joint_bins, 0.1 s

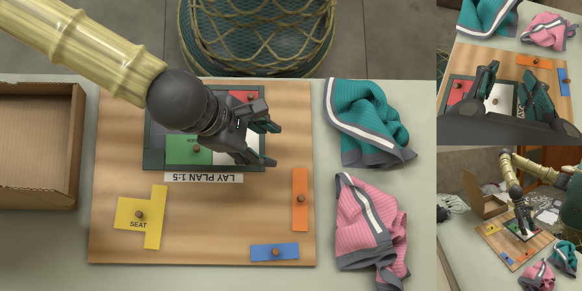R joints 126 51 56 122 124 41 -27, 636 -74 84, 10 60 -80, 98 -17 -1, 50. Torso joints 424. Camera 834 -162 911, -23 1 -97, 1 100 1

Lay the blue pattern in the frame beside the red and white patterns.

127 124 127 120 127 125 133 113 128
